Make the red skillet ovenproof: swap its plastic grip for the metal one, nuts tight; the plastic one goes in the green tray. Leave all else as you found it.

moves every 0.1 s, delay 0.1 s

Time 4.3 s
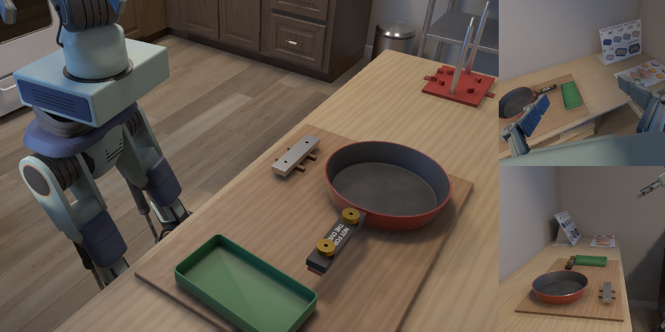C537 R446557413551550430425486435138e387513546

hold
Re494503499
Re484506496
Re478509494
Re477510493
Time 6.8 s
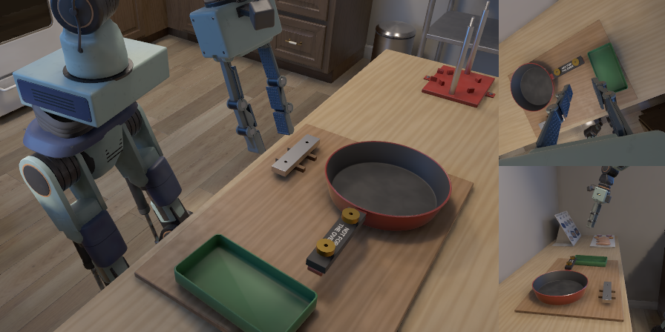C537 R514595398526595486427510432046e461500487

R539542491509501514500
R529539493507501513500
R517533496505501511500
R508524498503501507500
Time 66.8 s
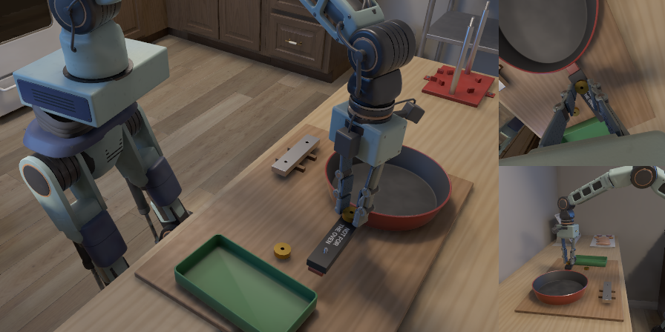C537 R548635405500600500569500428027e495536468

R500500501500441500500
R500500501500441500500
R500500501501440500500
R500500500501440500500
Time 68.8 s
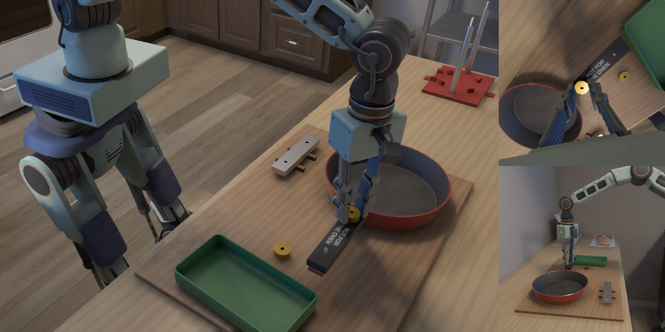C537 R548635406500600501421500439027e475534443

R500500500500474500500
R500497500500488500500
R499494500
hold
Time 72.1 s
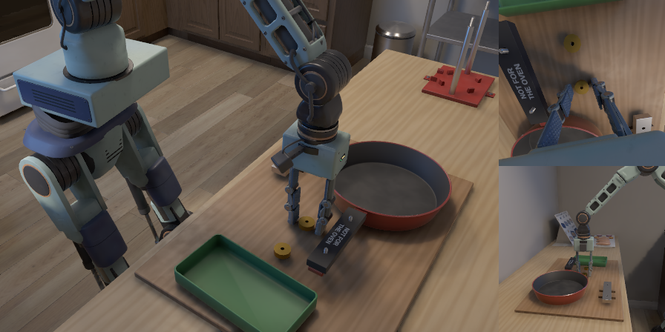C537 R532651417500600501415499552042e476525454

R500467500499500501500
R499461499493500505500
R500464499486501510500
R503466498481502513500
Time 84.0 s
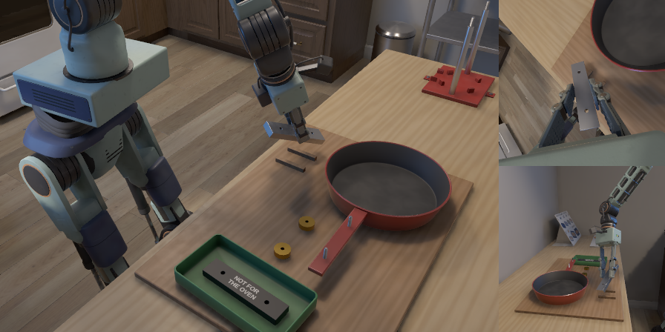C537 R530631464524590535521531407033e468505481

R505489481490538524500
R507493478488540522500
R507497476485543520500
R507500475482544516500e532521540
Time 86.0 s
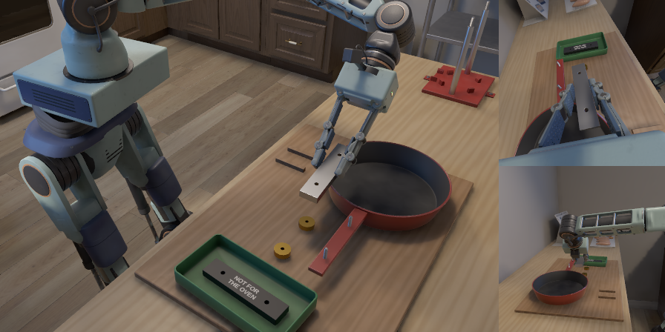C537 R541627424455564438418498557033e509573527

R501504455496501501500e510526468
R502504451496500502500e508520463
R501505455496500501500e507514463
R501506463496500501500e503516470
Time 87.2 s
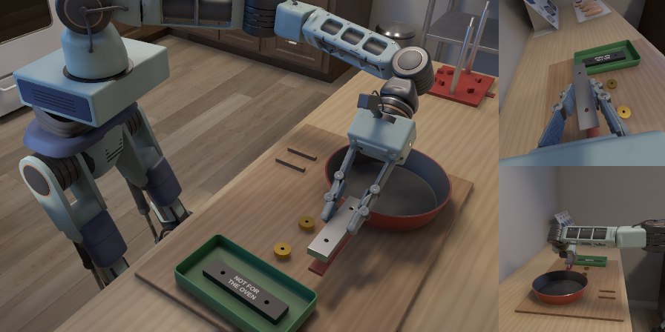C537 R542633397453558434419501558033e513588506

R500502501
R500504501
R501506500
R501506500
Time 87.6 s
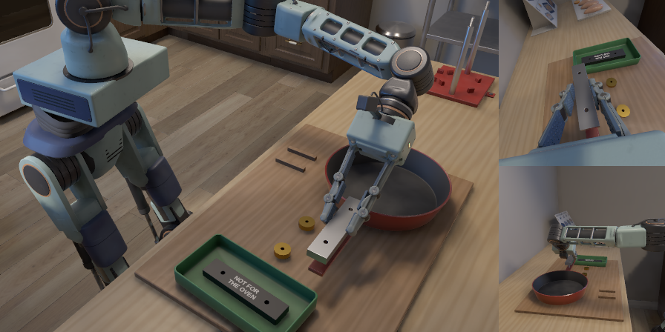C537 R542634398453559434419501559033e513587506

R500506500
hold
hold
R500502500
R500499500
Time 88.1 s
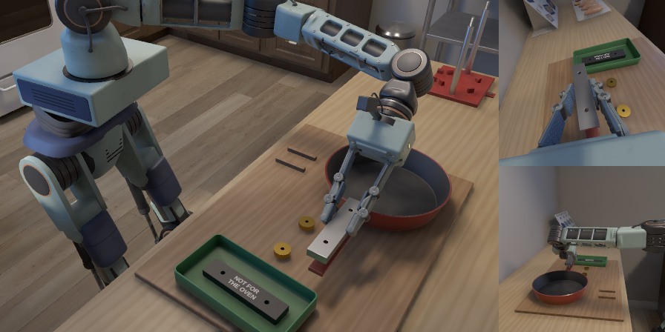C537 R542634398453558434419501559033e513588506

R500496500
R500493500
R500494500
hold
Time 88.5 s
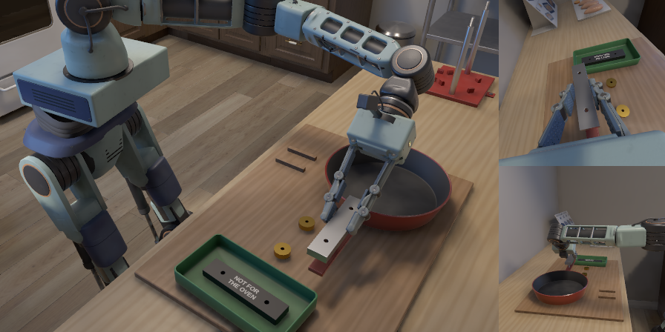C537 R542632398453560435419501558033e513586506

hold
R500500500
R500502500500500499500
R500504500
R500505500
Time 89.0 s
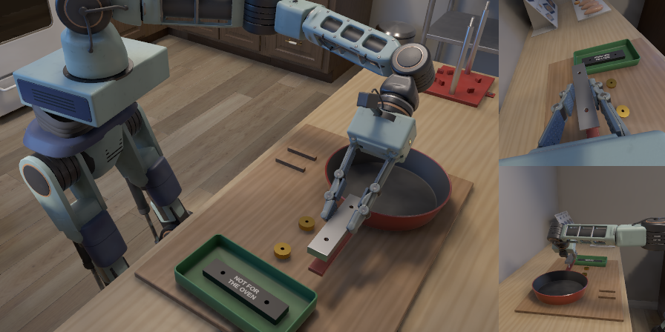C537 R542633397454560435419501558033e513587506

R500506500
R500506500
R500504501
hold
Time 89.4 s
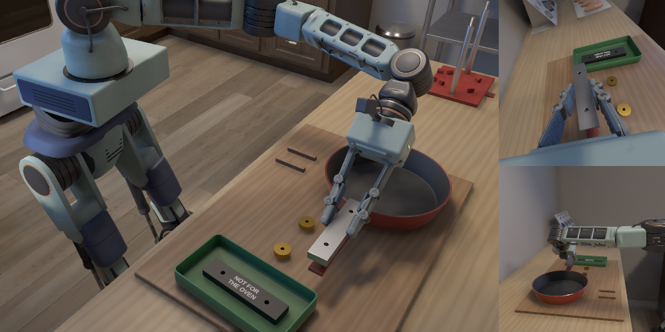C537 R542635397454560435419501558033e513588506

hold
R499503500
R499507500
R500508500
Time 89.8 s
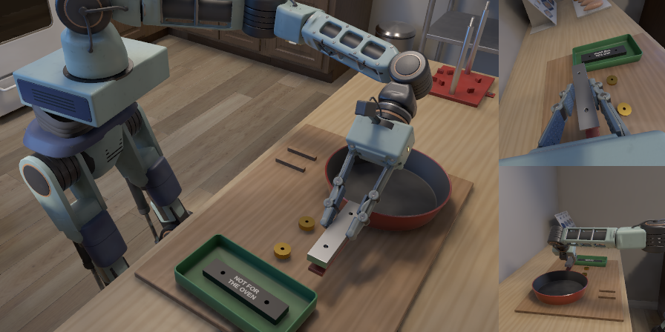C537 R542637397454560435419502559033e513588506

R500506501
R500504501
R500503500500499500517
hold
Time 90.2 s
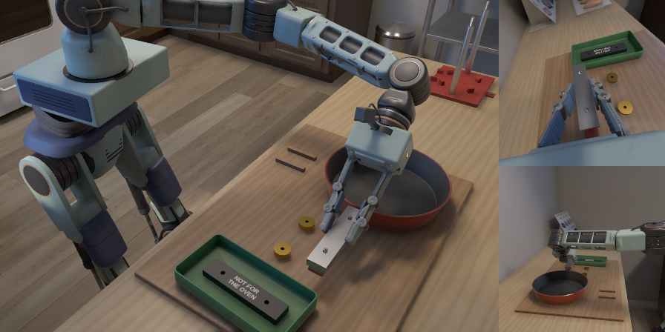C537 R542639398454560435419501558033e513590506

hold
R500500500
hold
hold
R499486501501500497500
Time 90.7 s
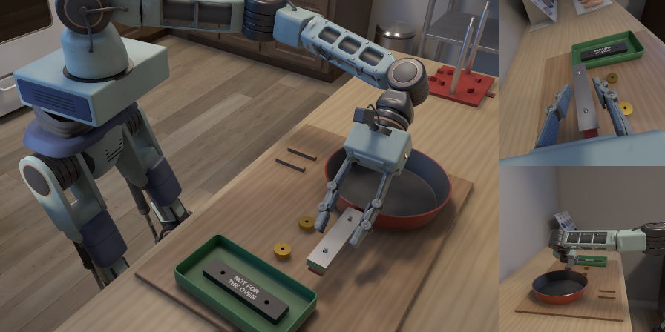C537 R542639397454560434418501558050e513590506

R497474501502498493500
R495474501504495486500
R495481502505493479500
R493483503504492475500
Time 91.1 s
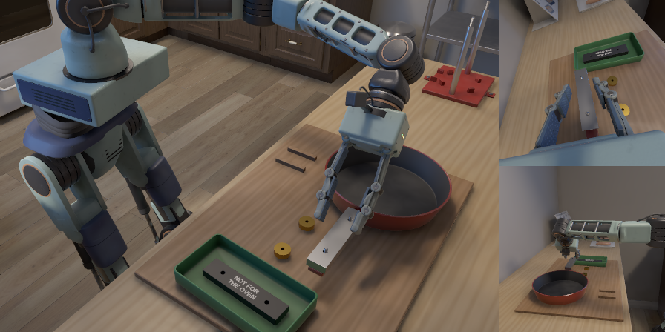C537 R541631398468569435417512554050e512576516

R490484504502492474496
R486485505499492474500
R483487505496493475500
R484492505494495482500
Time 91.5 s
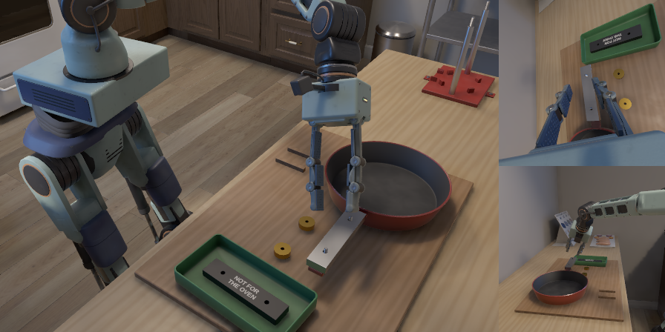C537 R537625399502576435420540545046e507557526

R487496504493498490500
R492497504493499493500e486477503
R490499504493500494500
R487500504494501495500e497503513
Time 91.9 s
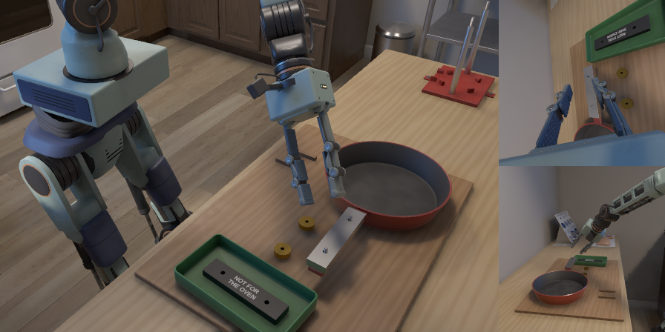C537 R532622402520568429428560536046e497538528

R487500506491502495500e504530529
R485501512484505495500e504562552
R485502517483508497500e496556552
R494504518492511502500
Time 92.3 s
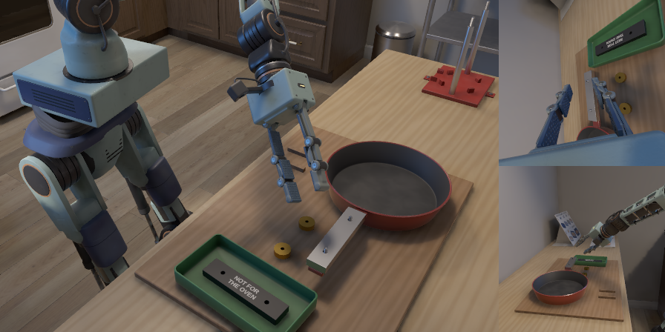C537 R525622405522554419435570529046e498550541

R502508515502513505500
R508508511511511505500e487420443
R510509509518508504500e482423425
R509509506523506502500e477434415
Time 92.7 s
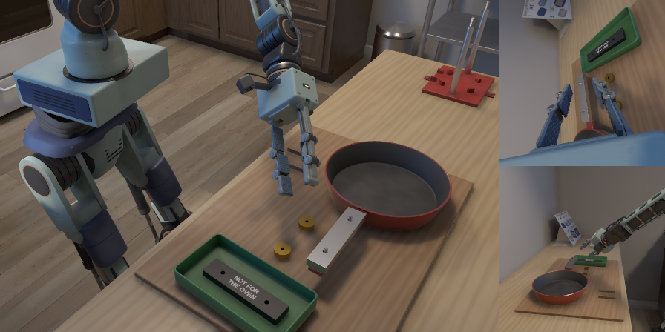C537 R525626412504557418436565542046e491528527

R509508503526505500500e473449413
R508508503527504499500
R507509503527503498500
R506510502527503498500
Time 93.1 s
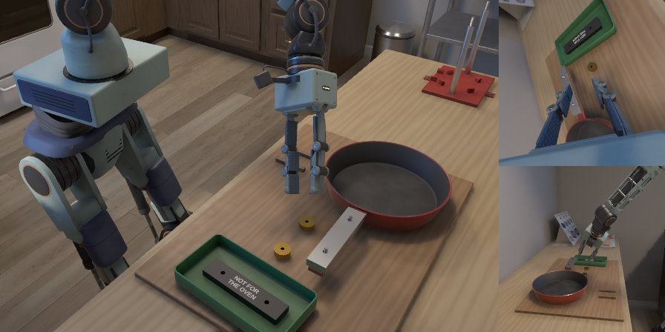C537 R529630415498583444440543567046e481512493

R505511501527503498500
R504511501527502497500
R503512501527502497500
R503515501523502497500
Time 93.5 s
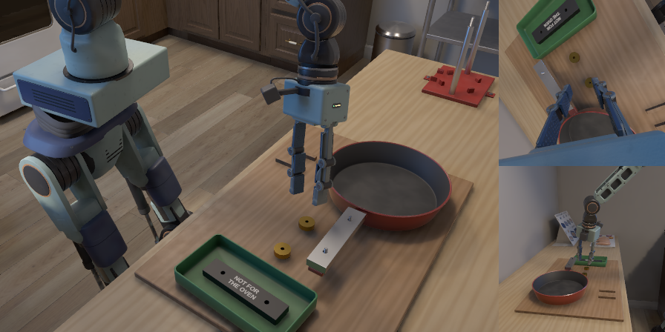C537 R531634416498597476443519580046e476512475

R502520500515502497500
R501518500508501498500
R500509500
hold
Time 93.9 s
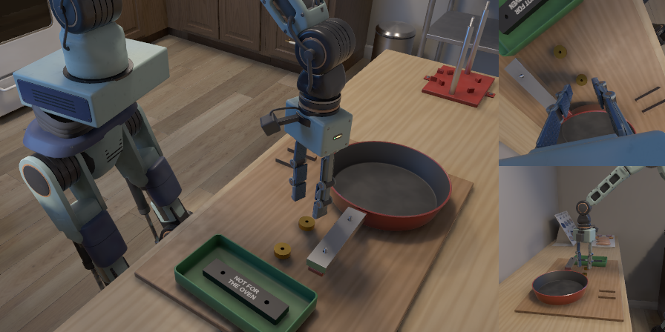C537 R532640417500600500445500583046e476519461

hold
hold
R500510500
R500519500
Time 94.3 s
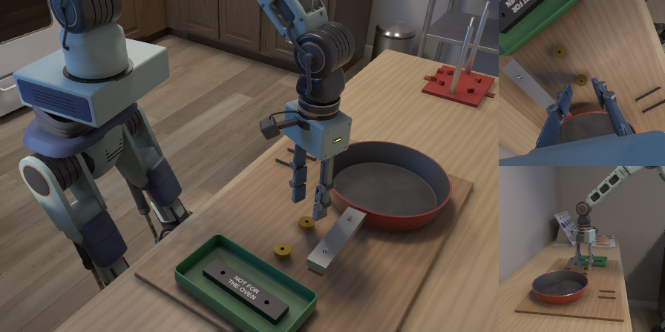C537 R532641417501600501445500583046e476519461

R500522500
R500517499
R500512500
R500508500
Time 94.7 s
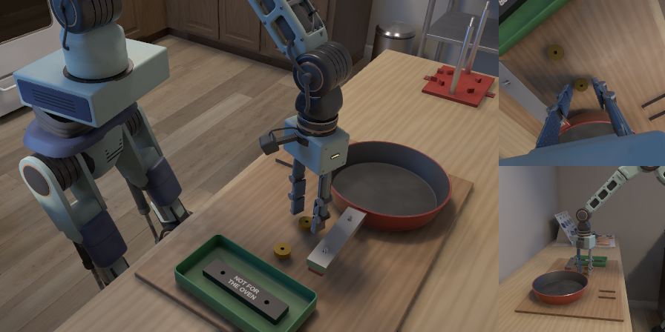C537 R532650417501600501445500583046e479523458

R500504500
hold
hold
R500500500500500501474
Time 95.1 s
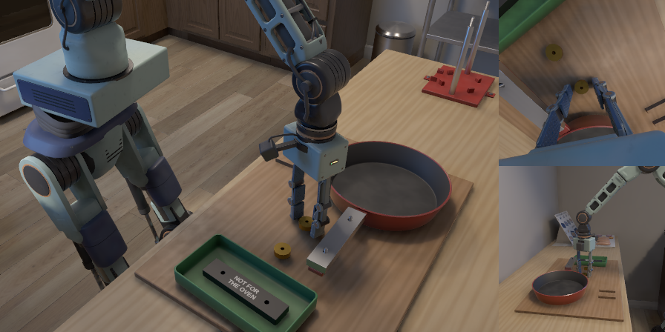C537 R532651417501600501445500583046e479524458

hold
R500500500500500500500
hold
hold
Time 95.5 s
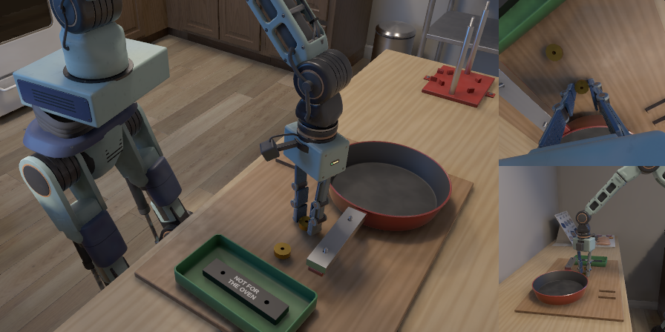C537 R532651417500600501445500583029e479524458

hold
hold
hold
hold
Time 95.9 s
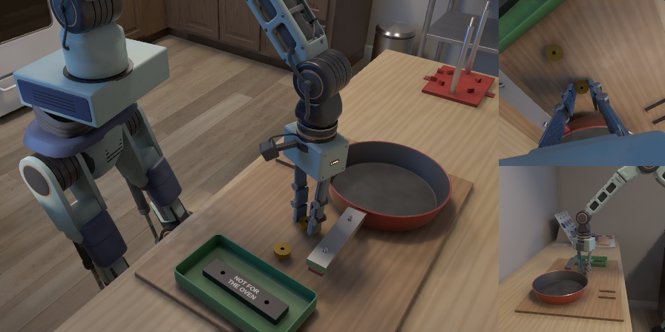C537 R532651417500600501445500583029e479524458

hold
R500487500500485500500
R500474500500469500500
R499467500500459500500
R500467500500454500500
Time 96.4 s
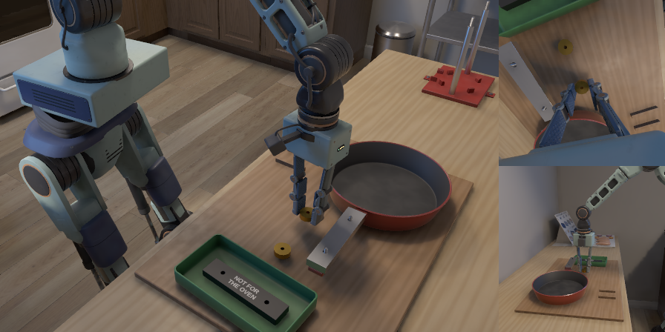C537 R532644417500600500422500563029e476521458

R503468497500452500500
R508470494500451500500
R516479489500451501500
R522489484500451501500e507516485
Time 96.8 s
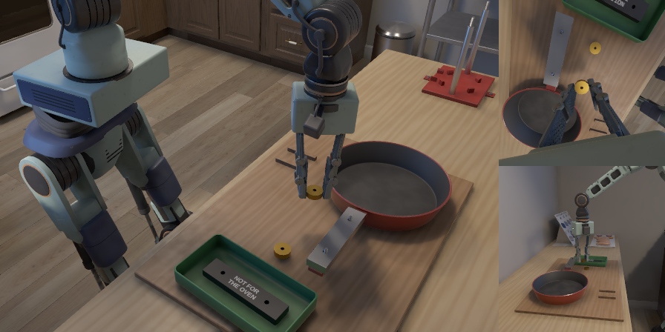C537 R534630415500600500400500494029e468517455

R526497481500452500500
R526500482500454499500
R519505486499461499500
R513510491499469499500
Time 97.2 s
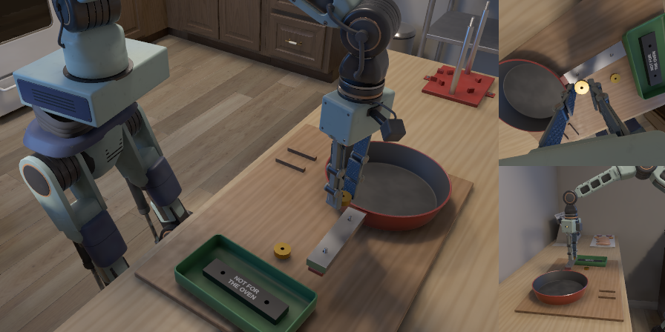C537 R545629407500600501428501430029e473527447

R508509494500478500500e497518483
R504504496500489500500e495512486
hold
hold
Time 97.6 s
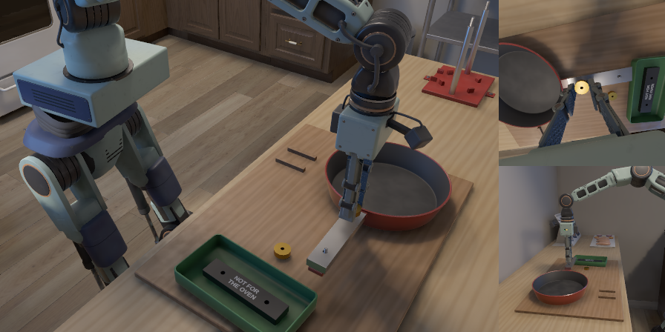C537 R548632405500600501449500414029e473534441

R500500501
hold
hold
R500502501
R500505501
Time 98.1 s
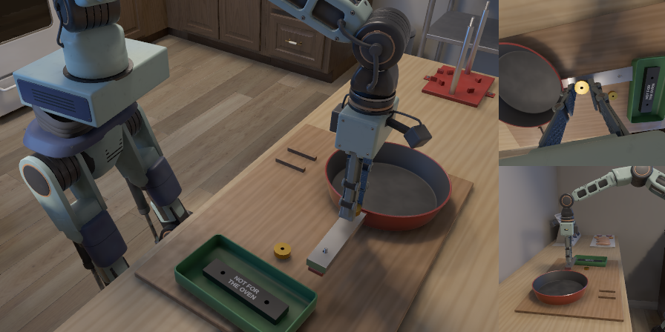C537 R548632405500600500449500414029e473534441

R500507500
R500506500
R500505500
R500504500
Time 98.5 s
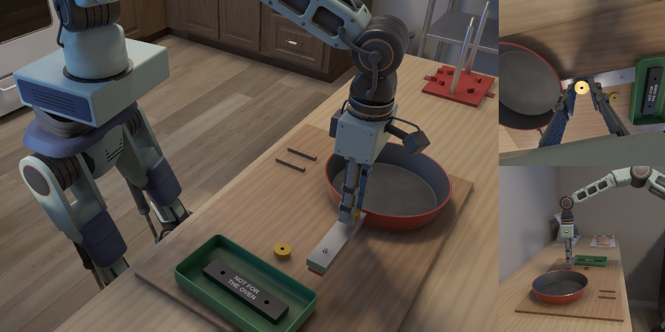C537 R548635406500600501449500414029e473535441

R500503500
hold
hold
R500501500500525500500
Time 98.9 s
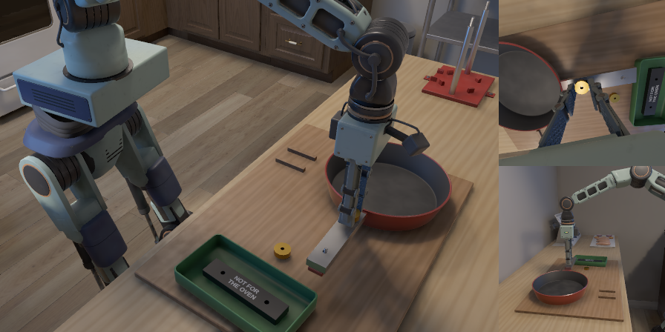C537 R548635406500600501449501414029e474535441

R500501500500550500500
R500501500500558500500
R500501500500559500500
R500501500500559500500
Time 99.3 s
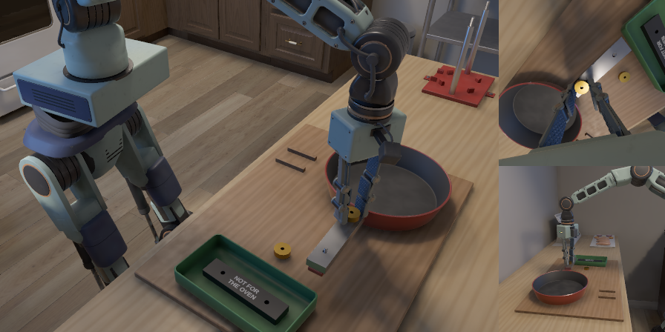C537 R548635406500600501406500467029e476534444

R500501500500560500500
R500501500500559500500
R500501499500560500500
R500501499500560500500
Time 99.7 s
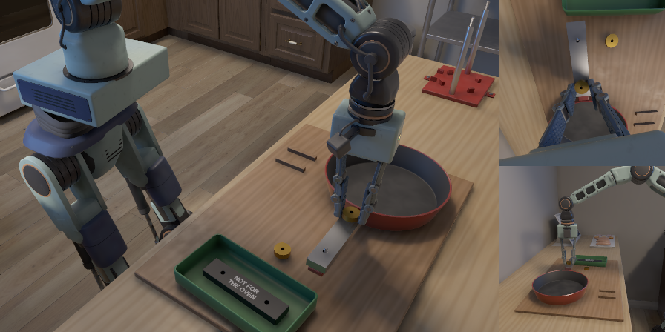C537 R548635406500600501416499554029e479532448

R500501500500560500500
R499501500500560500500
R499501500500559500500
R499501500500558500500
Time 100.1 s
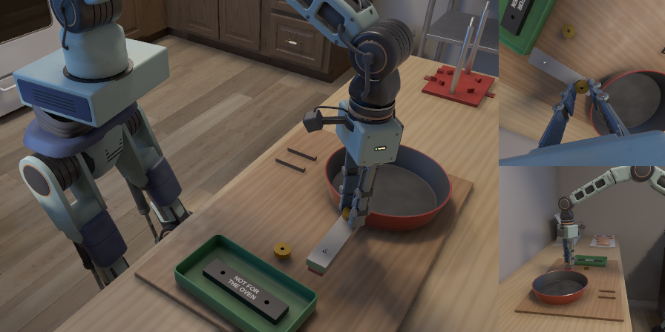C537 R548635405500600501490499600029e483532453

R499501500500559500500
R499501500500560500500
R499501500500560500500
R499501500500560500500
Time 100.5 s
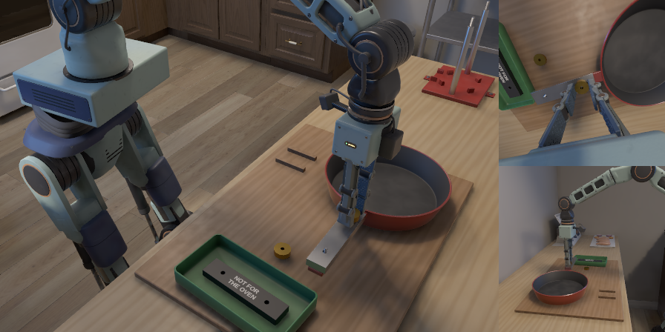C537 R548636405500600501571499570029e486532458

R500501500500560500500
R500501500500559500500
R500501500500558500500
R500501500500558500500
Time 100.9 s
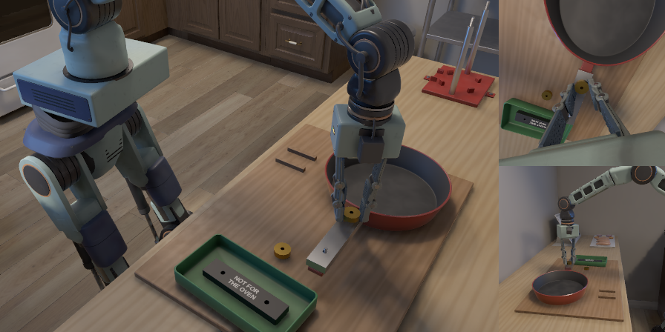C537 R548636405500600500599500487029e490533463

R500501500500559500500
R500501500500560500500e511507513
R500501501500559500500
R500501500500559500500
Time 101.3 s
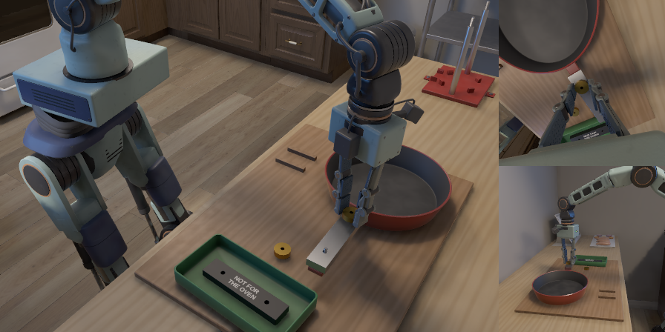C537 R548636405500600501552500415029e494536467

R500501500500560500500
R500501500500560500500
R500501500500557500500
R500501500500546500500
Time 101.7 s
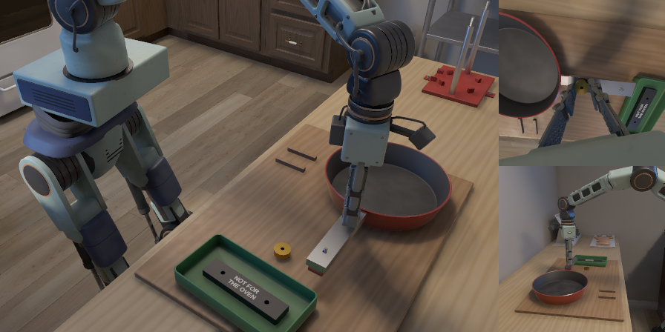C537 R548636405500600501465501406029e498539472

R500501500500533500511
R500501500500518500500
hold
hold
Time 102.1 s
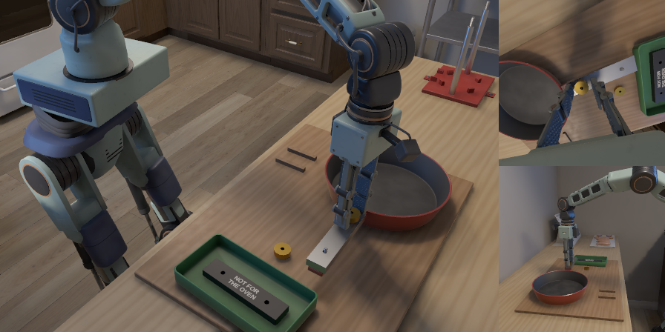C537 R548636405500600501430500429040e500541474

hold
hold
R500499500500475500500
R500498500500450500500
R500498499500441500500
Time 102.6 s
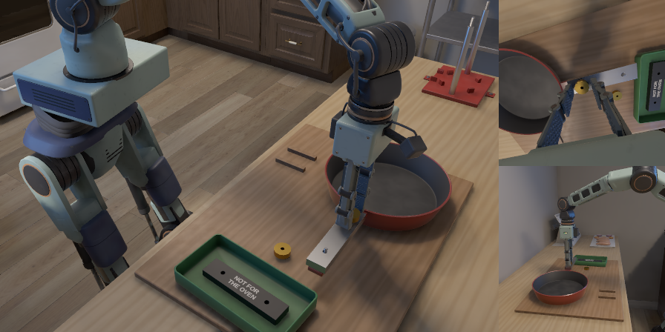C537 R548636405500600501451500413040e499540473

R500500500500441500500
R501500500500441500500
R500500500500440500500e493495493
R500500500500441500500
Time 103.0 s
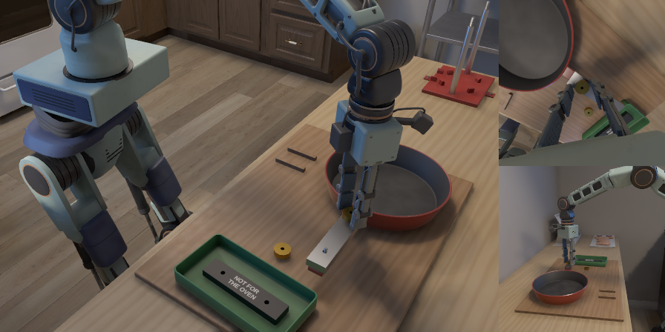C537 R548635405500600500548500412040e495536468

R500500500500442500500
R500500499500442500500
R500500500500440500500
R500499500500441500500
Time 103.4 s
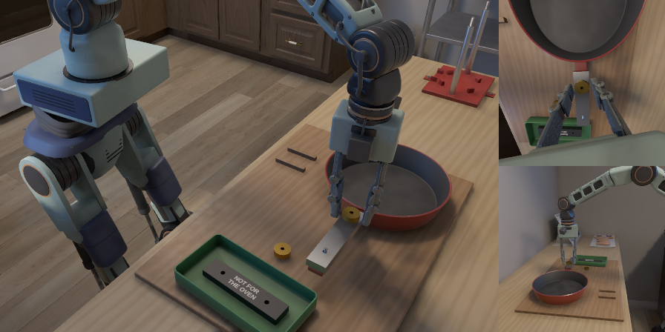C537 R548635405500600500598500482040e491534464

R499500500500441500500
R500500500500442500500
R500500500500440501500
R500500500500440501500
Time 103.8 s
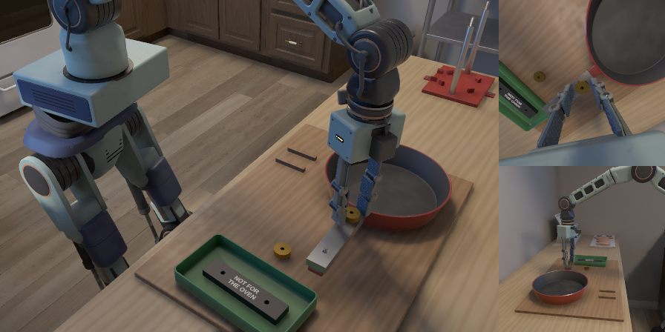C537 R548635405500600500582500558040e488532460

R500500500500442500500
R500500500500441500500
R500500500500441500500
R500501500500440500500
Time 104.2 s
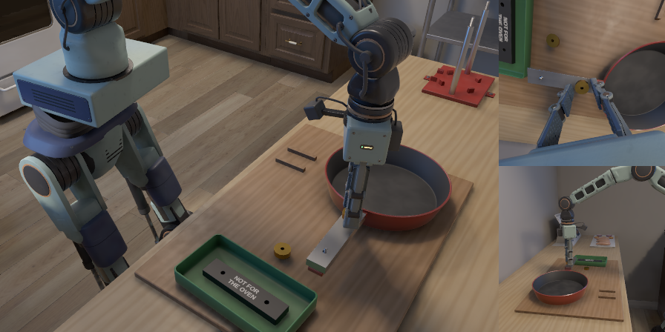C537 R548635405500600500506500600040e484531456

R500500500500440500500
R500500500500442500500
R500500500500441501500
R499501500500440501500
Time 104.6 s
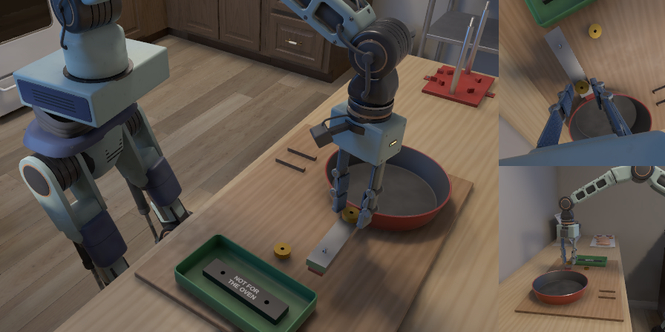C537 R548635405500600500426500567040e480532450

R500501500500440500500
R500500500500441500500
R500500500500441500500
R500500500500441500500
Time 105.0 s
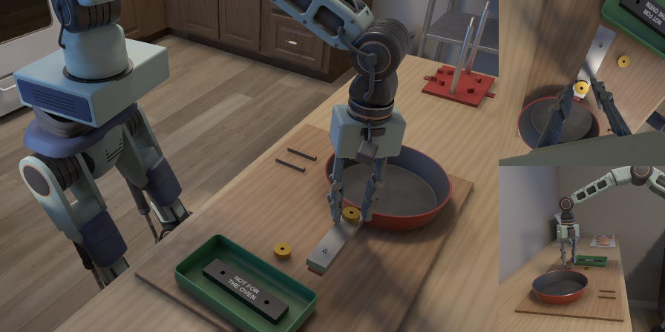C537 R548635406500600500402500482040e477533445

R500500500500443500500
R500500501500453500500
R500500500500467500480
R500500500500482500500
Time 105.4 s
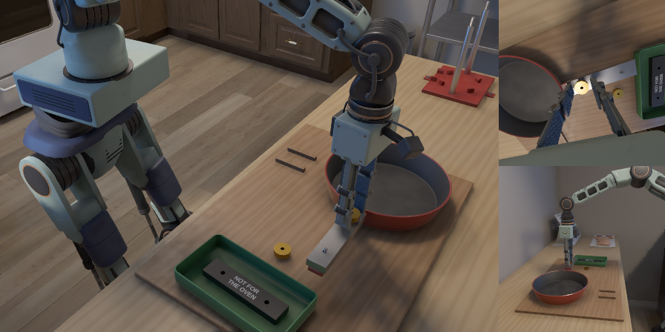C537 R548635406500600500441500419040e474535441

hold
hold
hold
hold
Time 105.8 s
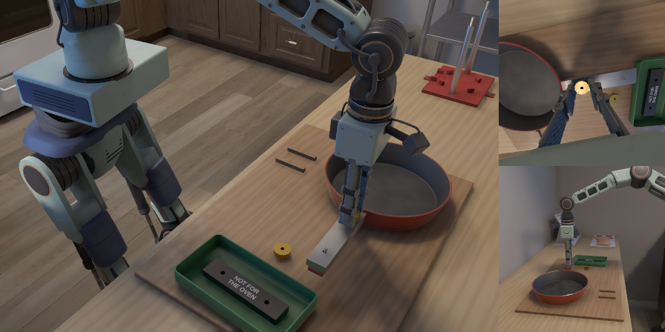C537 R548635406500600500449500414029e473535440

hold
hold
R500501500500525500500
R500501500501550500500
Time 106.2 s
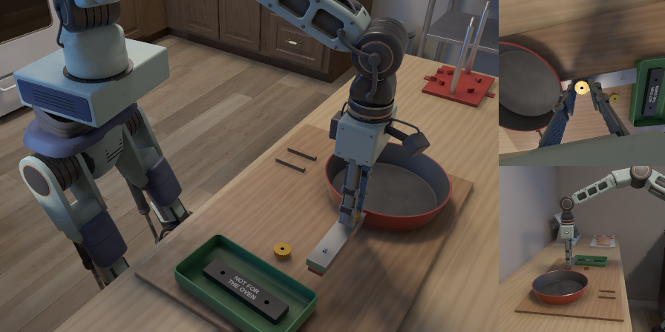C537 R548635406500600500445500416029e473535440

R500501500500559500500
R500500500500560500500
R500500500500560500500
R500500500500560500500
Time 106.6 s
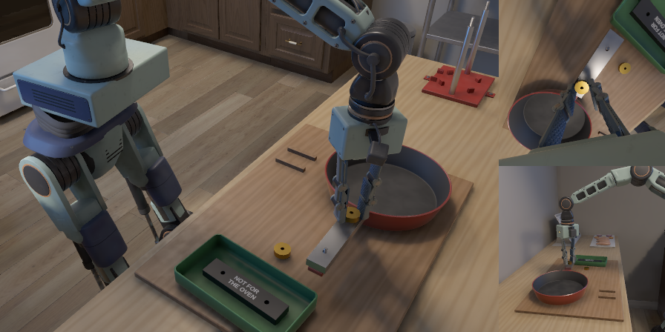C537 R548635406500600500401500490029e476534444

R500500500500558499500
R500500500500559499500e509496514
R500500500500560500500
R500500500500559500500
